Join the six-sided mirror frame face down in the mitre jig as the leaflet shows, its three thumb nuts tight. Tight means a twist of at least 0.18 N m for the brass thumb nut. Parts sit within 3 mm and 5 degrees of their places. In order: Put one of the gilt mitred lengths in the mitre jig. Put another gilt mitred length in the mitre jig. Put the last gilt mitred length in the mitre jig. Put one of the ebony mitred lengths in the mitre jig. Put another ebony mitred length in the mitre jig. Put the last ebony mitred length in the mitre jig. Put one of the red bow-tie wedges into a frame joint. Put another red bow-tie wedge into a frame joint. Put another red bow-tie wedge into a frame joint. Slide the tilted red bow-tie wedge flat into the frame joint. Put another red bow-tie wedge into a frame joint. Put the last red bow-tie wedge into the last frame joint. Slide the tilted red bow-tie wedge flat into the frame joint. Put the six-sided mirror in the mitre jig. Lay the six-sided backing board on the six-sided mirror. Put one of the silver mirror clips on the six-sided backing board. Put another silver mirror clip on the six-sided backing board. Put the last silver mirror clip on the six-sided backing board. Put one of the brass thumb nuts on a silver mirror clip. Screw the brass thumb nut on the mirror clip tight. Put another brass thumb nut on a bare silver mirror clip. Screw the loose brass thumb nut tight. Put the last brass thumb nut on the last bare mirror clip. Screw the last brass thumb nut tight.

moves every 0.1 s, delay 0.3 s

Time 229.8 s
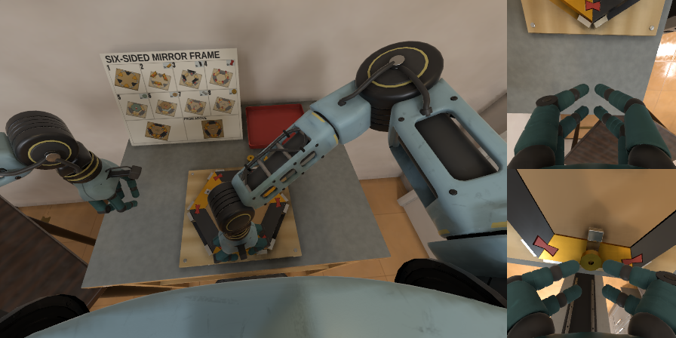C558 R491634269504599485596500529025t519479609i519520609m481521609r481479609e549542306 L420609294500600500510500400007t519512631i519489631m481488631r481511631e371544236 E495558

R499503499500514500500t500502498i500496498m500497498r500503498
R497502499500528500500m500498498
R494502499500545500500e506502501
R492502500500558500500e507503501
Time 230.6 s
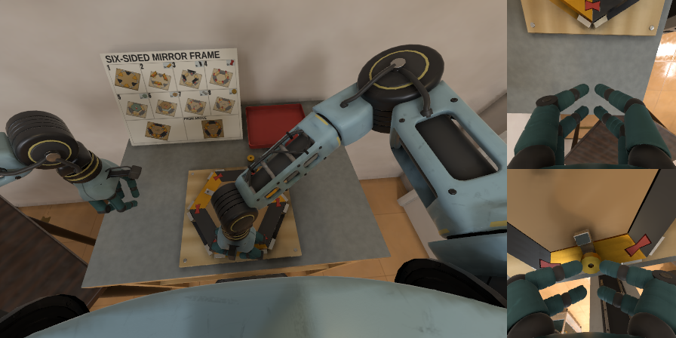C558 R488635269496599486597500475018t518482608i519517608m481515607r481486607e550543307 L420609294500600500510500400007t519512631i519489631m481488631r481511631e372544237 E495558

R496502509499571501500
R498502510500570501500
R500502511500570501500
R503501511500570501500
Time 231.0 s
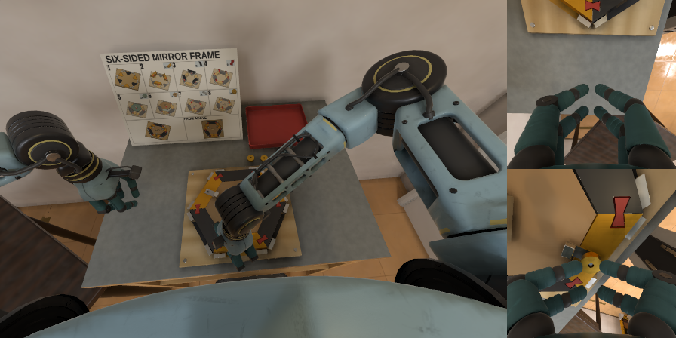C558 R485635272486599493548500412018t518482608i519517608m481515607r481486607e553545307 L420609294500600500510500400007t519512631i519489631m481488631r481511631e371544237 E495558

R505501510500571501500
R507502509500571501500e501521498
R509502508500570500500e500519498
R511502506500570500500
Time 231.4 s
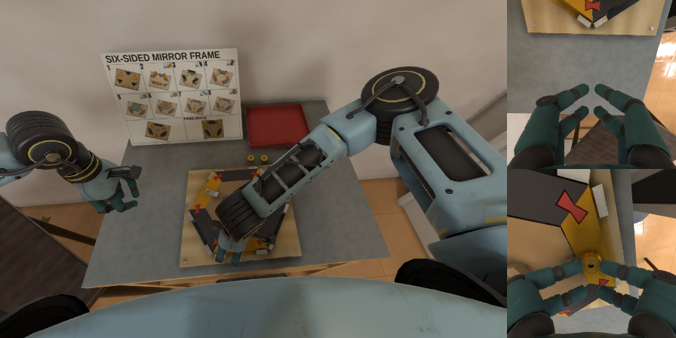C558 R485635276485599505468500405018t518482608i519517608m481515607r481486607e555551307 L420609294500600500510500400007t519512631i519489631m481488631r481511631e372544236 E495558

R512502504501570500500
R513501502501571500500
R513501499501570500500
R513502497501570500500
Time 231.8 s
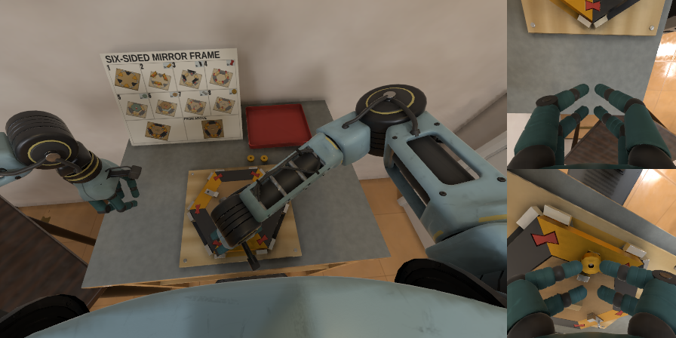C558 R488635279494599513409500459018t518482608i519517608m481515607r481486607e555557306 L420609294500600500510500400007t519512631i519489631m481488631r481511631e372544236 E495558

R512502494501570500500e502524493
R511502492501570500500e502524492
R510502490501570500500e503524491
R508502489501569500500e505525490
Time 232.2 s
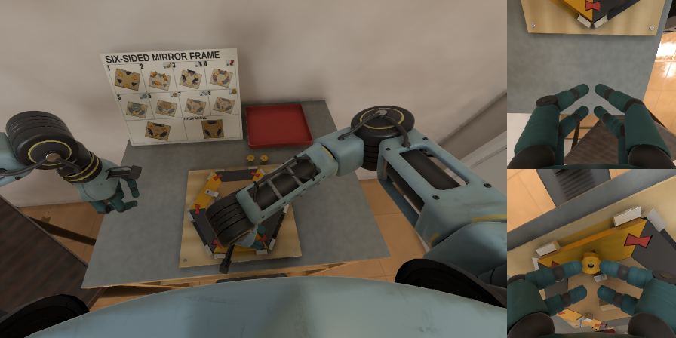C558 R492635279506599514408500539018t518482608i519517608m481515607r481486607e556566304 L420610294500600500510500400007t519512631i519489631m481488631r481511631e371544236 E495558

R506502489500561499500e505522490
R504501490500550499500i500497499
R502501493500532499500t500501500i500499500
R502500496501517500500t500499500i500501500m500501500r500499500
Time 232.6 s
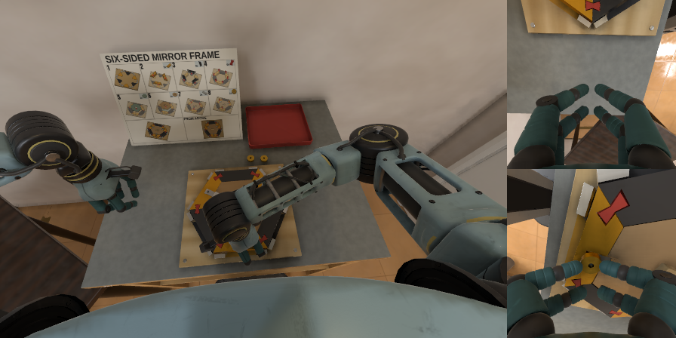C558 R494635276514599505464500593018t518483608i519517608m481515607r481486607e558574302 L420609294500600500510500400007t519512631i519489631m481488631r481511631e371544236 E495558

Rt500497500i500503500m500503500r500497500
R501498499500499500500t500497500
R501497501500486500500
R500496504500471500500
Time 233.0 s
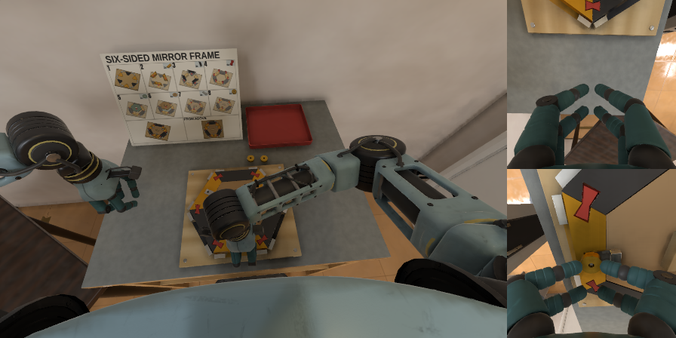C558 R495635274515599500500500600020t518482608i519518608m481515607r481486607e559578299 L420610294500600500510500400007t519512631i519489631m481488631r481511631e371544236 E495558

R499497507500453500500m500502501r500496501
R497498509501440500500m500503501e493477510
R495499509501432500500t500500501i500501501m500503502e493475510
R493499508500429500500r500498501e494472510
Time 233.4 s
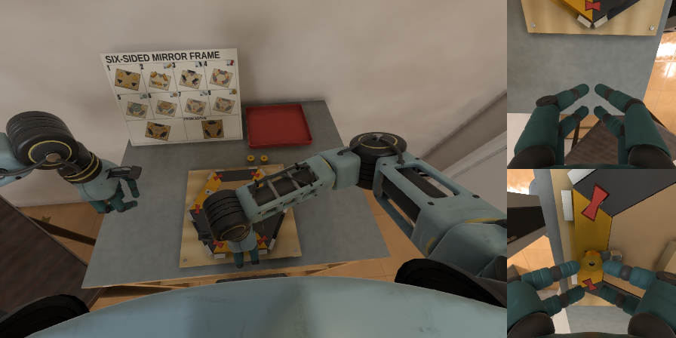C558 R495634275515599503480500598024t518479608i519520608m481518607r481484607e558577300 L420610294500600500510500400007t519512631i519489631m481488631r481511631e371544236 E495558

R491499505500428500500
R490500504500428500500r500499501
R489500501500428500500
R489499499500428500500
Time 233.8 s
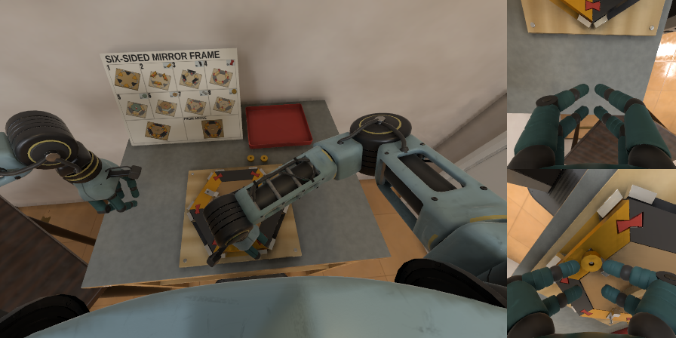C558 R493634279508599513416500555025t518479609i519521609m481520609r481480608e557569303 L420609294500600500510500400007t519512631i519489631m481488631r481511631e371544236 E495558

R490499496500428500500e501475505
R491499494500428500500
R492499491500428500500
R494500490500428500500
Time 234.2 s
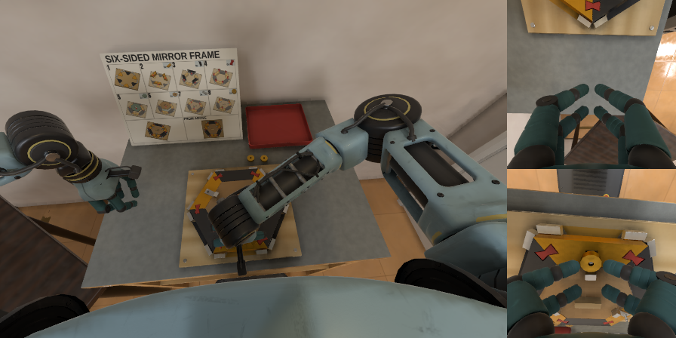C558 R488634279496599515404500473025t518479609i519521609m481521609r481480609e556561306 L420609294500600500510500400007t519512631i519489631m481488631r481511631e371544236 E495558

R496500488500428500500
R498500488500427501500
R501499488500427501500
R503499488500428501500
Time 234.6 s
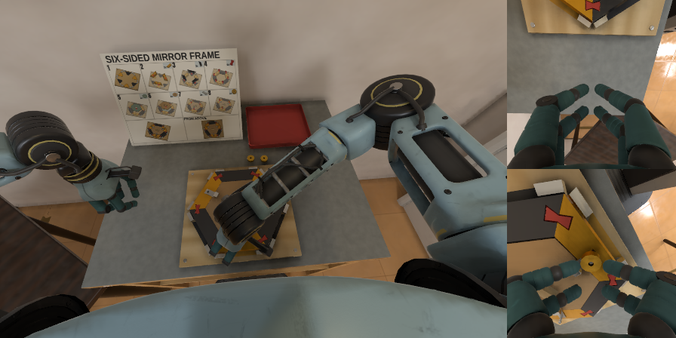C558 R485634277486599507457500410025t518479609i519521609m481521609r481479609e556553307 L420610294500600500510500400007t519512631i519489631m481488631r481511631e371544236 E495558

R505499488500428500500
R508500489500428500500e490485499
R510499492500428500500e491488499
R511499493500429500500e491491499
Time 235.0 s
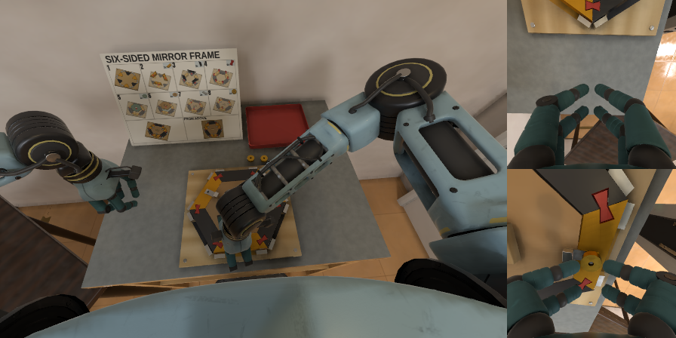C558 R485634272486599494541500409025t518479609i519521609m481521609r481479609e555548307 L420610294500600500510500400007t519512631i519489631m481488631r481511631e371544236 E495558

R511499496500437500500
R509500497500448500500
R506500498500467500500
hold
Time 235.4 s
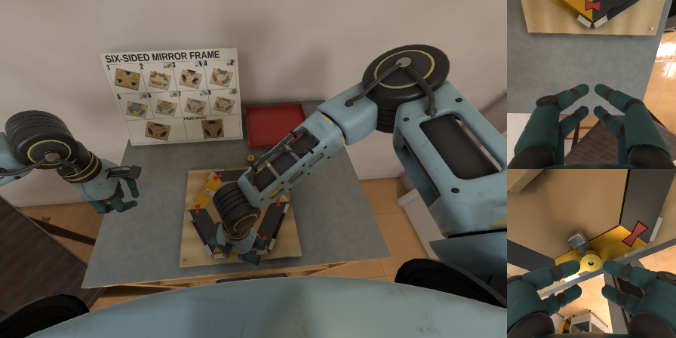C558 R488634269495599486595500469025t518479609i519521609m481521609r481479609e552543307 L420609294500600500510500400007t519512631i519489631m481488631r481511631e371544236 E495558

R502500499
hold
hold
R501502499t500505500i500495500m500495500r500505500
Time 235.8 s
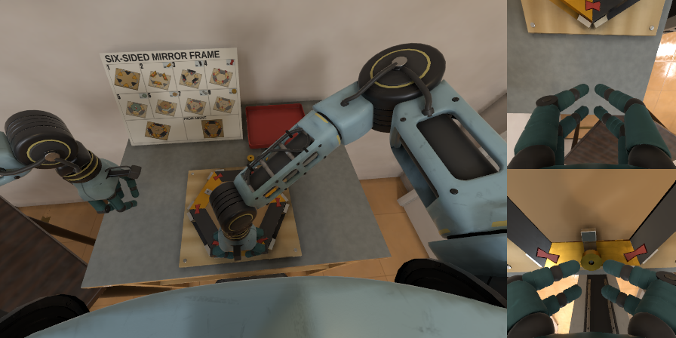C558 R490633269501599485600500506025t518479609i519521609m481521609r481479609e550543307 L420609294500600500510500400007t519512631i519489631m481488631r481511631e371544236 E495558

R501504499
R501504499t500505500i500495500r500505500
R501503500500502500500t500501499i500498499m500498499r500502499
R499503500500513500500t500501498i500496497m500498498r500502498
R497503500499528500500
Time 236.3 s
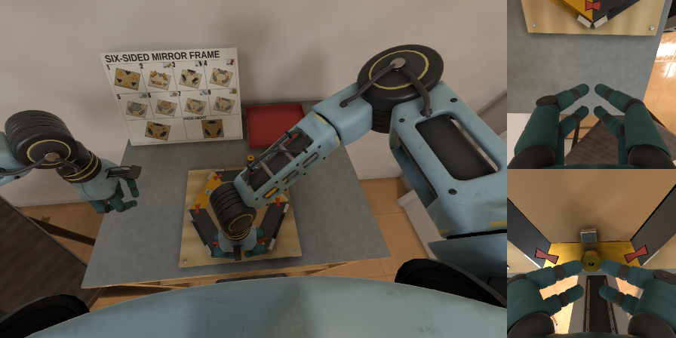C558 R490634269501599485600500507018t518483609i519518609m481517609r481483609e550543307 L420609294500600500510500400007t519512631i519489631m481488631r481511631e371544236 E495558

R494502501499546501500i500497498e505503500
R492501503500559501500
R491501505500566500500t500502500
R492501507499569500500
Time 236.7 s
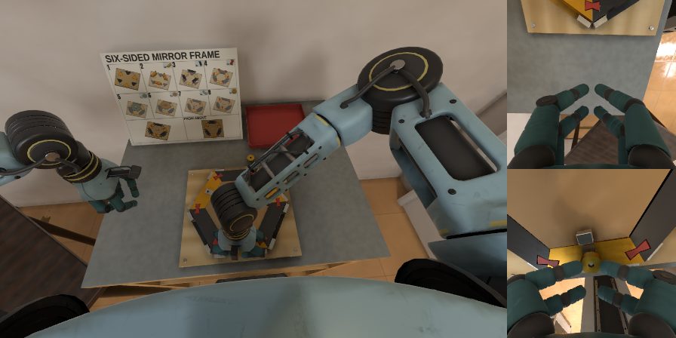C558 R489635269498599485599500487018t518483608i519517608m481515607r481485607e551544307 L420609294500600500510500400007t519512631i519489631m481488631r481511631e371544237 E495558

R494501508499570500500
R496501510500570501500
R498502510500570501500
R501502511500570501500
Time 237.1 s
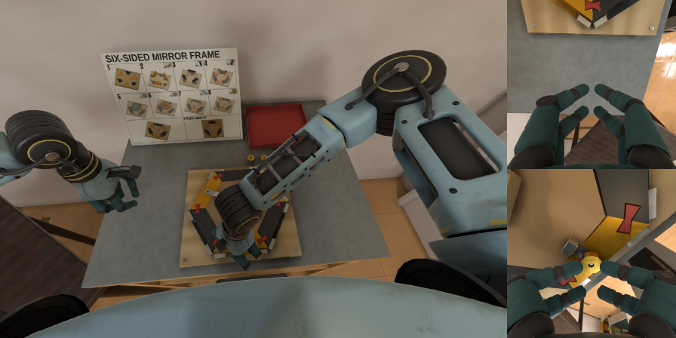C558 R486635271488599490563500423018t518483608i519517608m481515607r481485607e553545307 L420609294500600500510500400007t519512631i519489631m481488631r481511631e372544237 E495558

R503502511500571501500
R506501510500571501500
R508501509500571501500
R509501507500570501500e501521497
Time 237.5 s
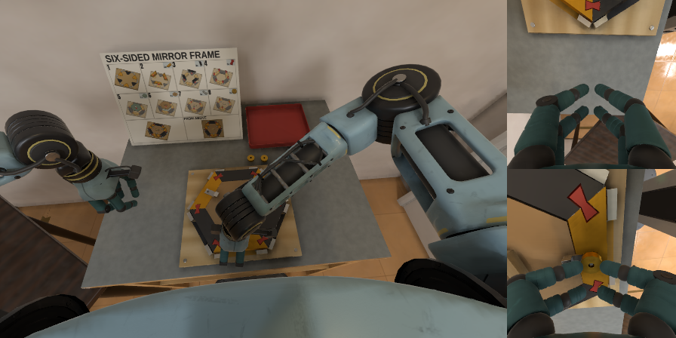C558 R485635275485599502487500401018t518483608i519517608m481515607r481485607e555550307 L420609294500600500510500400007t519512631i519489631m481488631r481511631e372544236 E495558

R511502505500570500500e498521496
R512502503501570500500
R513502501501570500500
R513501499501570500500
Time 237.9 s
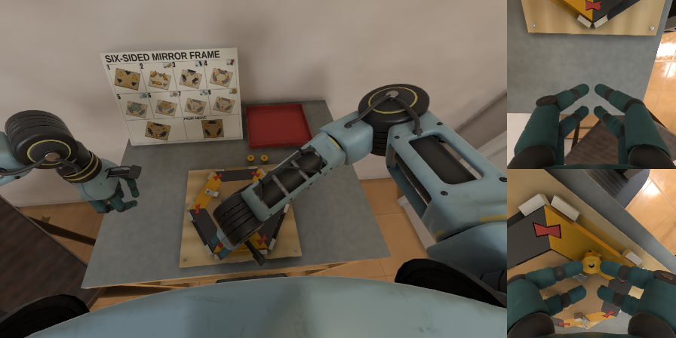C558 R487635279491599512418500442018t518483608i519517608m481515607r481485607e556557306 L420609294500600500510500400007t519512631i519489631m481488631r481511631e372544236 E495558

R513502496501570500500
R512502494501571500500e503524493
R510502492501571500500e502524492
R509501490500570500500e504523491
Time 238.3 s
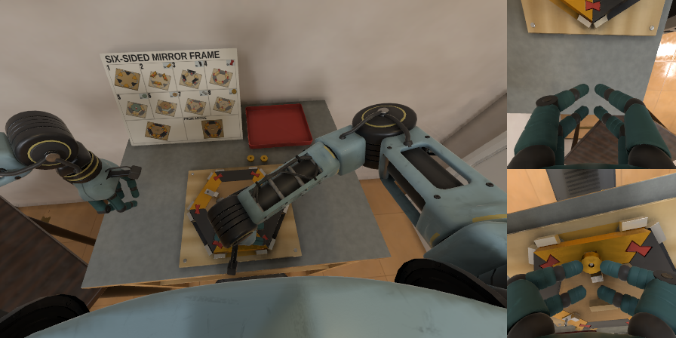C558 R491635280503599515402500520018t518483608i519517608m481515607r481485607e556565305 L420609294500600500510500400007t519512631i519489631m481488631r481511631e371544236 E495558

R507501489500570500500
R505502488500569499500
R503502489500561499500
R502502491501550499500t500501500i500498500
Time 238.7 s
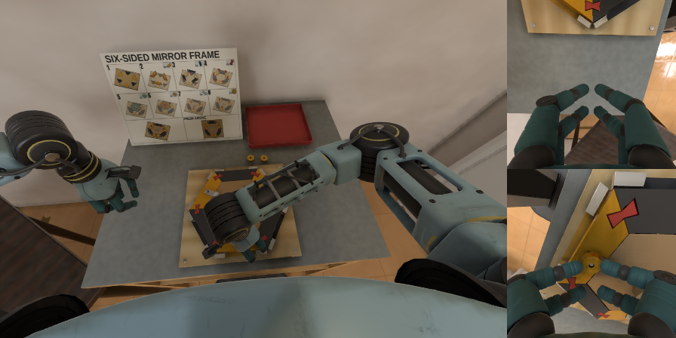C558 R494635277513599507448500586018t518483608i519517608m481515607r481485607e557573302 L420609294500600500510500400007t519512631i519489631m481488631r481511631e371544236 E495558

R501501494501532499500i500499500
R501500496t500499500i500501500m500501500r500499500
R501499498500506500500t500497500i500503500m500503500r500497500
R501498499500500500500
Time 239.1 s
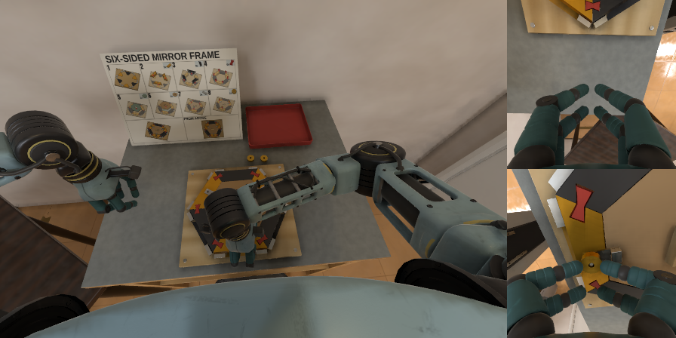C558 R495635274515599498513500599018t518483608i519517608m481515607r481485607e560581298 L420609294500600500510500400007t519512631i519489631m481488631r481511631e371544236 E495558

R502497502500487500500
R501496504500471500500m500502500r500497500
R500497507500453500500m500503501r500497501e494480511
R499498509500440500500t500499501i500500501e493475513
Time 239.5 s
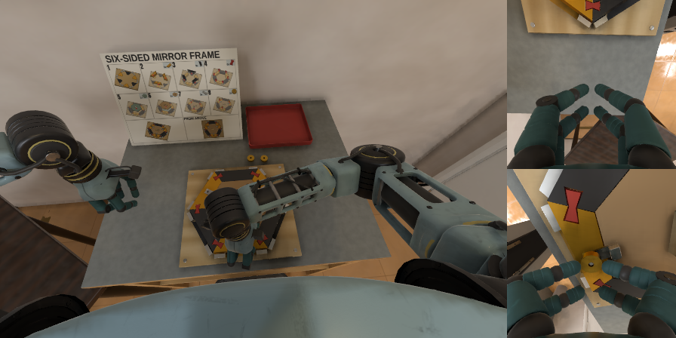C558 R495635273515599497521500598023t518480608i519520608m481517607r481483607e560582297 L420609294500600500510500400007t519512631i519489631m481488631r481511631e371544236 E495558

R497499510500432500500m500502502r500498502e493472513
R495500510500429500500m500502501
R493500508500428500500i500501500m500501501
R491499506500428500500r500499500
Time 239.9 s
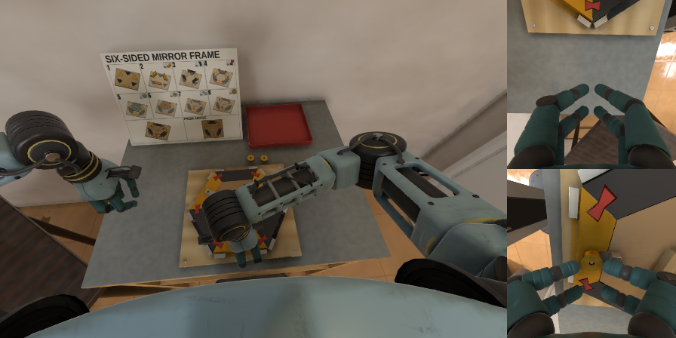C558 R495634276514599505466500594025t518480608i519520608m481520608r481481608e558577300 L420609294500600500510500400007t519512631i519489631m481488631r481511631e371544236 E495558

R490499504500428500500
R489499501500428500500e499475507
R489500498500428500500e500474507
R489499496500428501500e501473506
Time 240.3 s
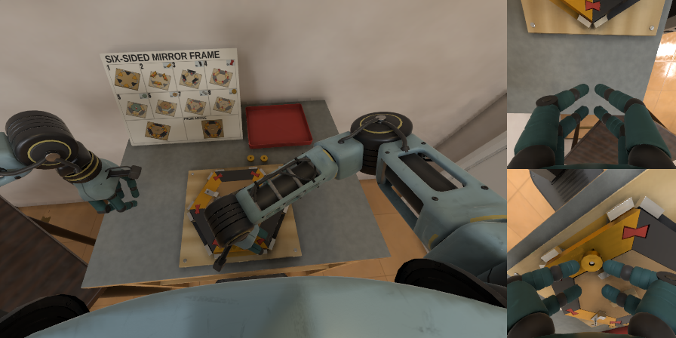C558 R492634279506599514407500536026t518479609i519521609m481521609r481479609e557568304 L420609294500600500510500400007t519512631i519489631m481488631r481511631e371544236 E495558

R491499494500428501500
R492499492500428501500
R494500490500428500500
R496499489500428500500
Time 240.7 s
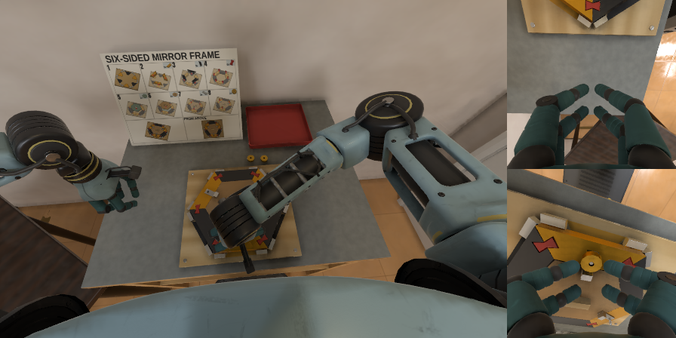C558 R487634279493599514412500453026t518479609i519521609m481521609r481479609e556560306 L420609294500600500510500400007t519512631i519489631m481488631r481511631e371544236 E495558

R498499488500428500500
R500499487500428501500
R503500488500427501500
R506500488500427501500
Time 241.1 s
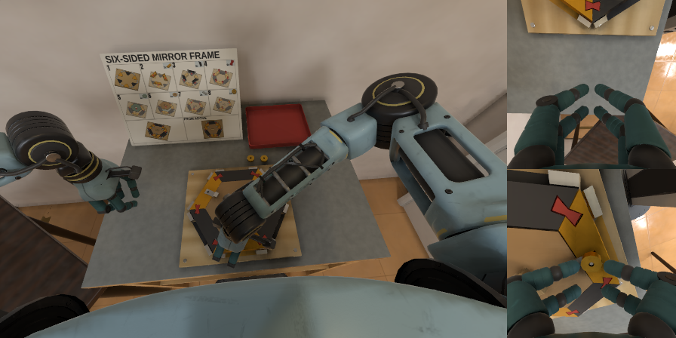C558 R485634276485599504477500403026t518479609i519521609m481521609r481479609e556553307 L420610294500600500510500400007t519512631i519489631m481488631r481511631e371544236 E495558

R508499490500428500500
R509499491500430500500
R509499494500437500500e490490499
R509500495500448500500
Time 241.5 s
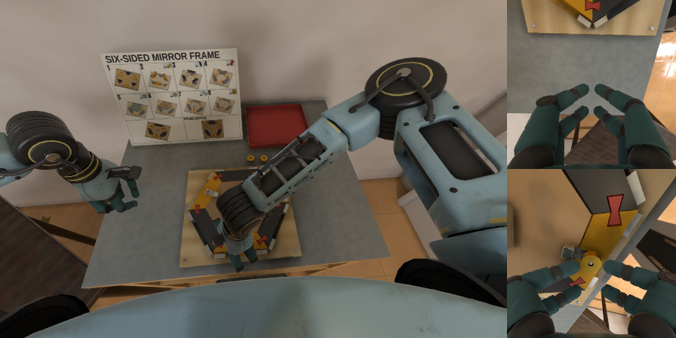C558 R486634271487599491559500419026t518479609i519521609m481521609r481479609e555547307 L420610294500600500510500400007t519512631i519489631m481488631r481511631e371544236 E495558

R506500497500467500500
hold
hold
hold
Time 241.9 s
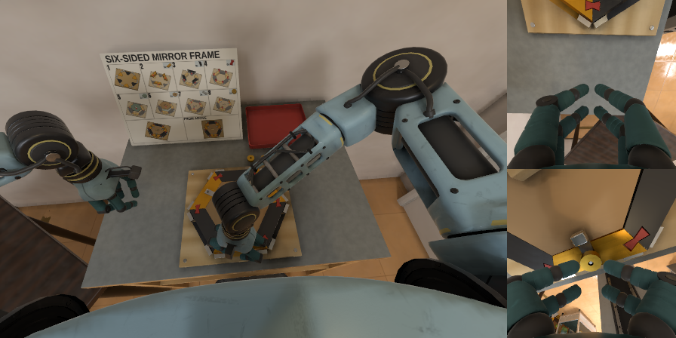C558 R489634269496599485597500476026t518479609i519521609m481521609r481479609e552544307 L420609294500600500510500400007t519512631i519489631m481488631r481511631e372544236 E495558

hold
R501502499t500505500i500495500m500495500r500505500
R501504499
R501504499t500505500m500495500
R501503499500502500500t500501500i500500501m500499500r500501500
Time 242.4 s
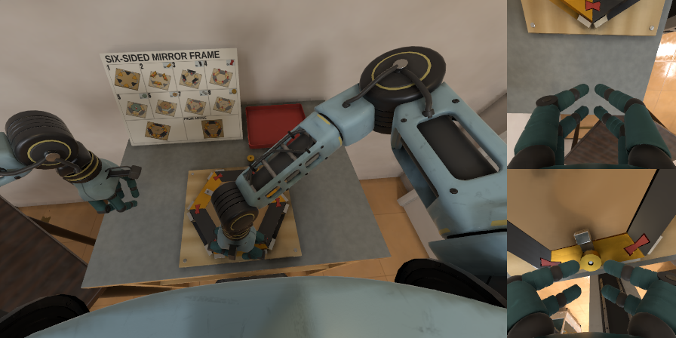C558 R489634269498599484599500485026t518479609i519521609m481521609r481479609e551544307 L420609294500600500510500400007t519512631i519489631m481488631r481511631e371544236 E495558

R500503500500513500500t500502498i500497498m500497498r500503498
R497502501500528500500
R495502503500545500500t500502499
R493501505500558501500
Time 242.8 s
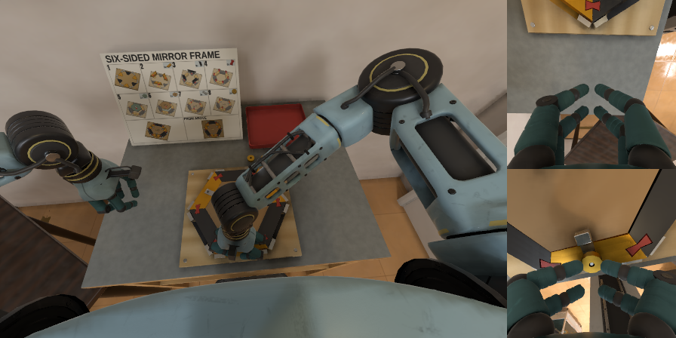C558 R489635269497599485599500483019t518483609i519518609m481516609r481483609e551544307 L420609294500600500510500400007t519512631i519489631m481488631r481511631e372544236 E495558

R493501507500566501500
R494501508500570501500
R496502509499570500500
R498502510499570501500e506513500
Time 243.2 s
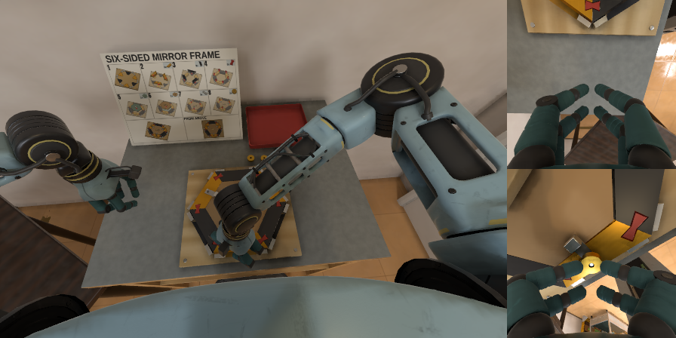C558 R486635271490599489577500436018t518483608i519518608m481514607r481486607e553546307 L420609294500600500510500400007t519512631i519489631m481488631r481511631e372544236 E495558

R501502511500570501500e505517499
R503501510500571501500e505518499
R506501510500571501500
R508502509500571501500
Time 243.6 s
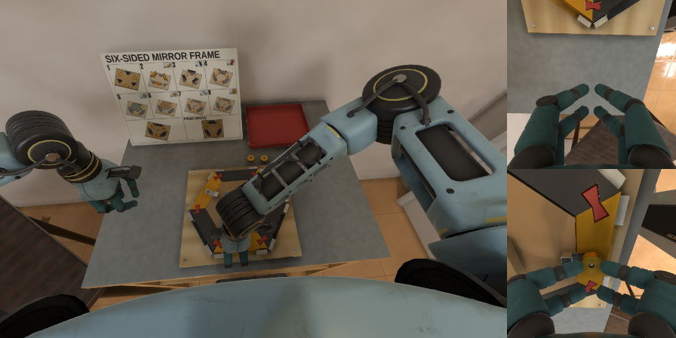C558 R485635274485599499506500400018t518483608i519518608m481514607r481486607e555550307 L420609294500600500510500400007t519512631i519489631m481488631r481511631e372544236 E495558

R509502507500570500500
R511502505500570500500
R512501503501570500500e499523495
R513501501501571500500e499523494
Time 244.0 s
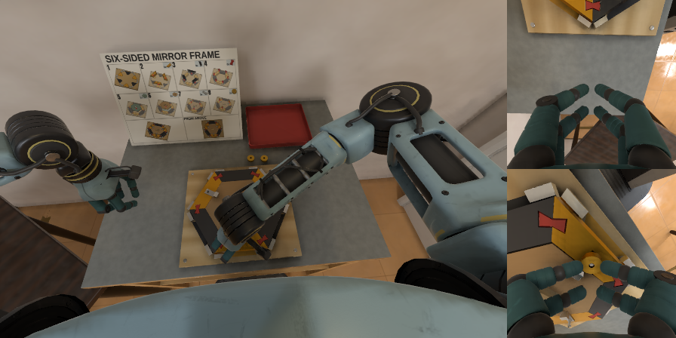C558 R486635278489599510431500428018t518483608i519518608m481514607r481486607e557556306 L420609294500600500510500400007t519512631i519489631m481488631r481511631e372544236 E495558

R513502499501571500500e500522494
R512502497501571500500
R512502494501570500500
R510502492501570500500
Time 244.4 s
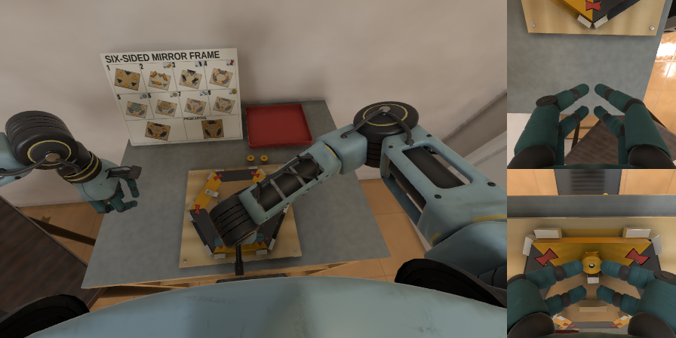C558 R490635280500599515400500501018t518483608i519518608m481514607r481486607e557564305 L420609294500600500510500400007t519512631i519489631m481488631r481511631e371544236 E495558

R509501491500570499500
R507501489500570499500e504526488
R505502488500570499500e505524488
R503502488501569499500e504514493
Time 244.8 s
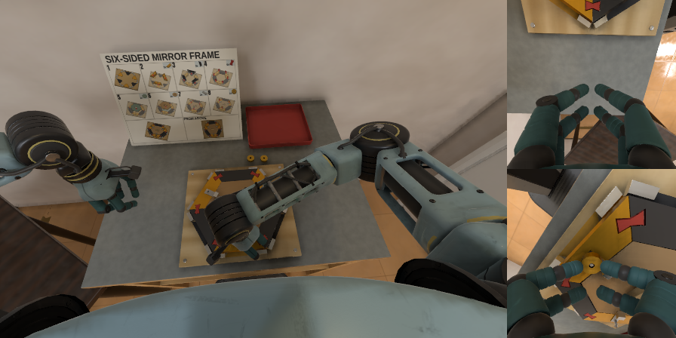C558 R493635278511599510433500574018t518483608i519518608m481514607r481486607e558573302 L420609294500600500510500400007t519512631i519489631m481488631r481511631e371544236 E495558

R501502489501561499500e504509495
R500501491500550499500t500501500e504508495
R500501494500533500500i500499500
R501500497t500499500i500501500m500501500r500499500
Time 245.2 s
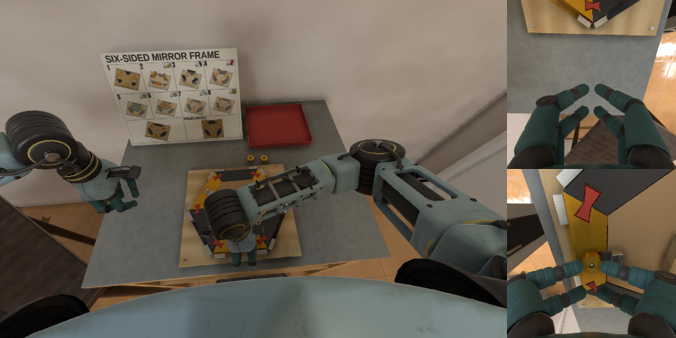C558 R495635274515599499507500600018t518483608i519518608m481514607r481486607e559580299 L420609294500600500510500400007t519512631i519489631m481488631r481511631e371544236 E495558

R501499499t500497500i500503500m500503500r500497500
R502498500500499499500t500497500i500503500
R502497502500486499500m500503500r500497500
R502497504500471500500i500499500
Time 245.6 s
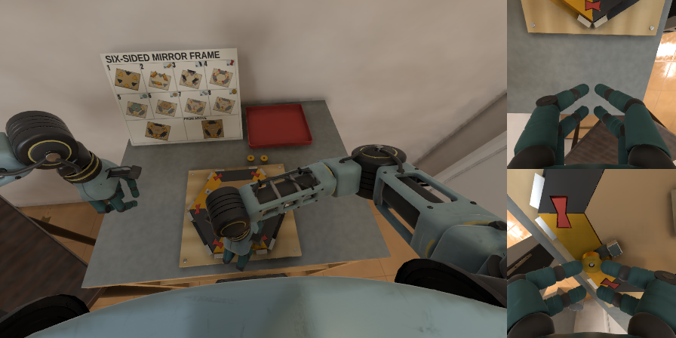C558 R494635272513599493543500591020t518482608i519518608m481514607r481485607e561582297 L420609294500600500510500400007t519512631i519489631m481488631r481511631e371544236 E495558

R502497507500453500500i500499500m500503500r500497500
R501498509500440500500i500500501m500503501r500497501
R499499510500432500500e492474513
R497500510500429500500t500499501i500501501m500502502r500498502e494472513
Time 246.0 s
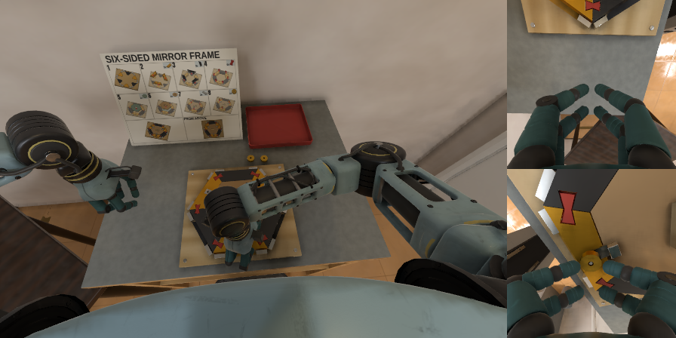C558 R495634273515599496523500597024t518480608i519520608m481517607r481482607e560581298 L420609294500600500510500400007t519512631i519489631m481488631r481511631e371544236 E495558

R495500510500428500500e494472511
R493499508500428500500e496475509
R492499506500428500500e497475508
R491499504500428500500m500501500e499476507
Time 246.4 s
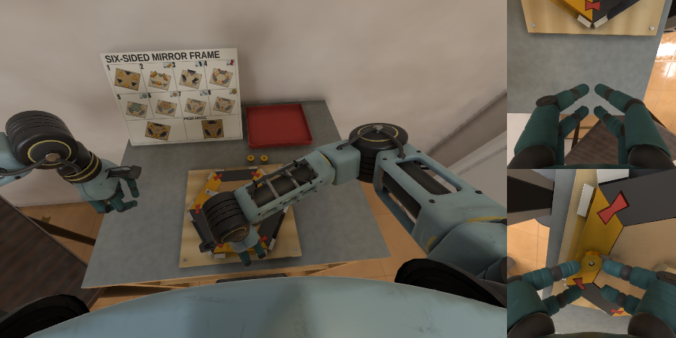C558 R494634277513599508447500585024t518479609i519520609m481520608r481480608e557573302 L420609294500600500510500400007t519512631i519489631m481488631r481511631e371544236 E495558

R490499501500428501500e499475506
R489499499500428501500
R489499496500428501500
R490500494500428500500
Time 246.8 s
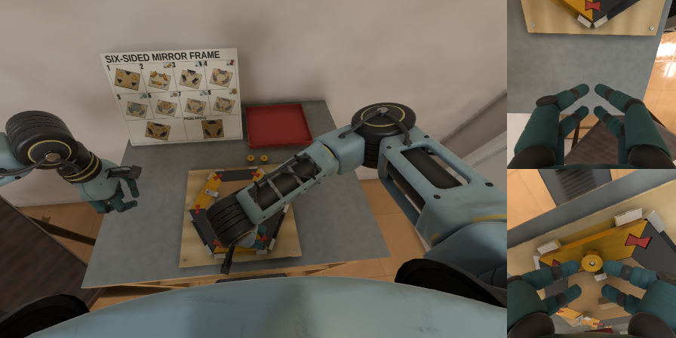C558 R491634280503599515401500516025t518479609i519520609m481521609r481479609e556565305 L420609294500600500510500400007t519512631i519489631m481488631r481511631e371544236 E495558

R492500492500428500500
R494499490500428500500e498477502
R496499489500428501500
R498499488500428501500
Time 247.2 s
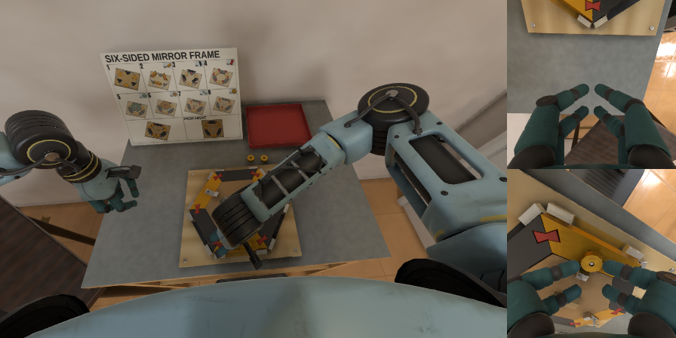C558 R486634278490599512423500436025t518479609i519521609m481521609r481479609e556557306 L420609294500600500510500400007t519512631i519489631m481488631r481511631e371544236 E495558

R501500487500428501500
R503499487500428501500
R505499489500428500500
R507499490500429500500
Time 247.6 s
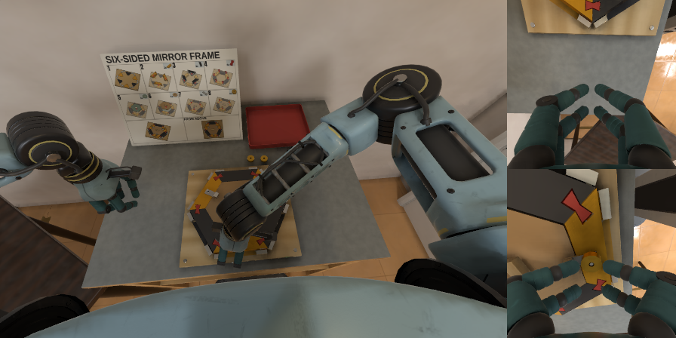C558 R485635275484599500498500400025t518479609i519521609m481521609r481479609e555550307 L420610294500600500510500400007t519512631i519489631m481488631r481511631e371544236 E495558

R508500492500437500500
R508500494500448501500
R506500496500467501500
hold
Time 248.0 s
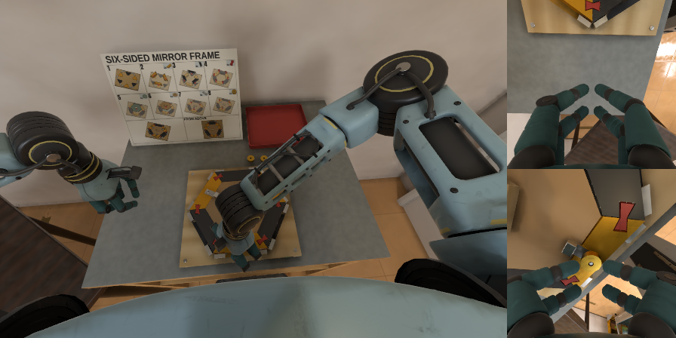C558 R486634271490599489573500432025t518479609i519521609m481521609r481479609e553545307 L420610294500600500510500400007t519512631i519489631m481488631r481511631e371544236 E495558

hold
hold
hold
R501502499t500505500i500495500m500495500r500505500
